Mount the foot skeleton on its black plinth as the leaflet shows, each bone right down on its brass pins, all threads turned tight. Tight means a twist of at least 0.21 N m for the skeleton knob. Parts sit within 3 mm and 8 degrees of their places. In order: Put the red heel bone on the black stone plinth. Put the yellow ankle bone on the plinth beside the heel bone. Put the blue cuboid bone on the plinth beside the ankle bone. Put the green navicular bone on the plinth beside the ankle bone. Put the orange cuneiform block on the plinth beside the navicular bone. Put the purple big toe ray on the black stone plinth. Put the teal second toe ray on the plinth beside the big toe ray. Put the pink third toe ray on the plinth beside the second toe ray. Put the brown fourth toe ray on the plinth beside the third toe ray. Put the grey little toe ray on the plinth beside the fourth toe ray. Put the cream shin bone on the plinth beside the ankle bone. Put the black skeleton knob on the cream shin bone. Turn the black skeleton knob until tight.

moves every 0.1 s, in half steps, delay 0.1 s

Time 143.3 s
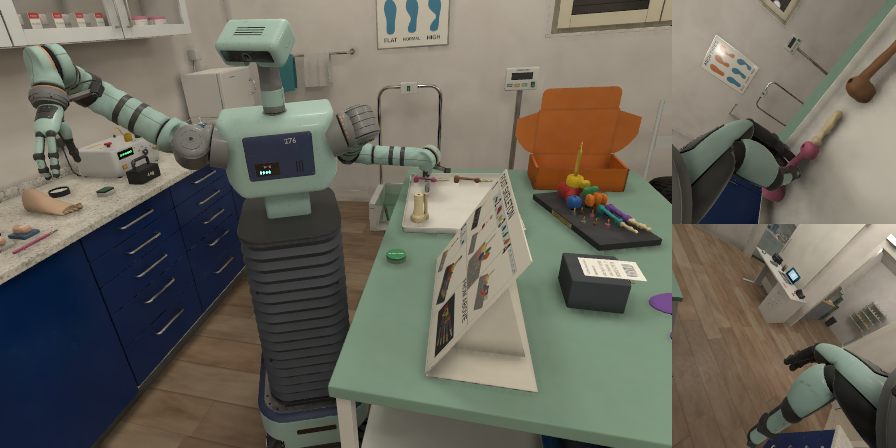C526 R363549443500600500510500401081t513490603i518589604m503590605e333522532 L581642639497593537479535409006t513471604i517452605m503452605e504602615

L502472498t501490497
L508458492500502500500
L519450478500508500500e513504499
L539454456500516500500e527522490
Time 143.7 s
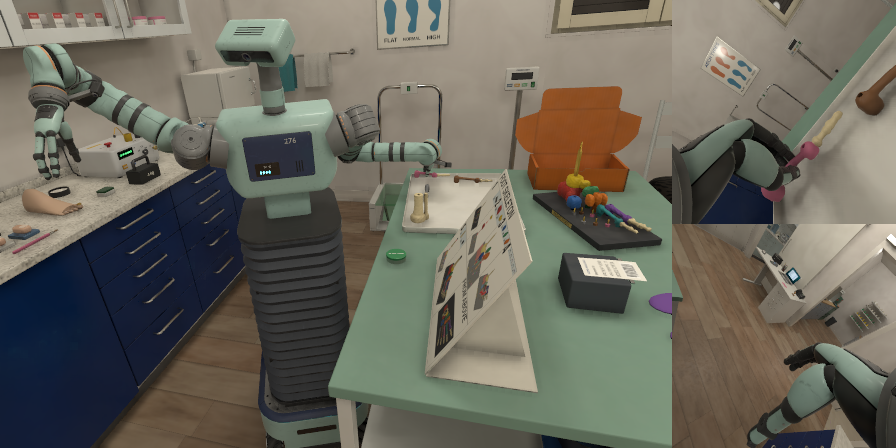C526 R363549443500600500510500401081t513490603i518589604m503590605e333522532 L582635638498593537477535409006t513470604i517452605m503452605e504601615

L556462433500522500500e545522490
L565468423502526500500e557514493
L567472421502526500500e561510494
L567474421500526500500e566508491
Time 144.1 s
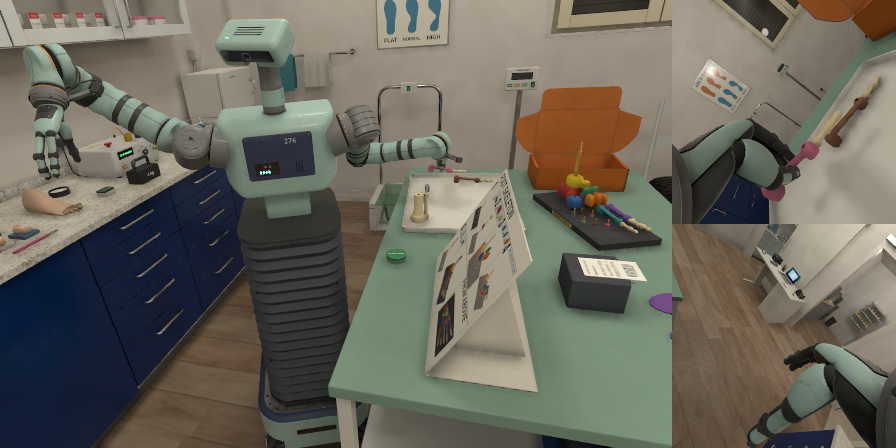C526 R363549443500600500510500401081t513490603i518589604m503590605e333522532 L595627623504593537462536415006t513470604i517452605m503452605e513605613

L568476419500526500500e569506487
L568480419500526500500e569502485
L568482419498526500500e570498483
L568482419498526500500e570494481
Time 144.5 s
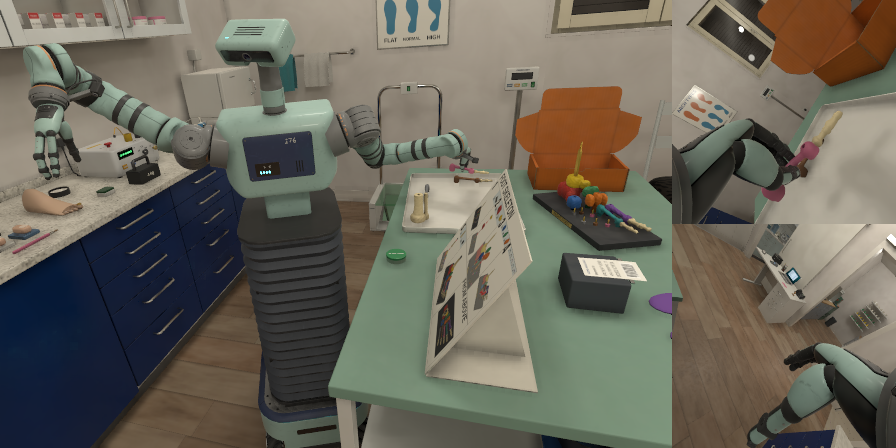C526 R363548443500600500510500401081t513490603i518589604m503590605e333522532 L610623605511593536446536424006t513470604i517452605m503452605e529606610

L568482419500526500500e570488479
L567484421500526500500e567486478
L567484421498526498500e565480478
L568486419498526498500e563476477
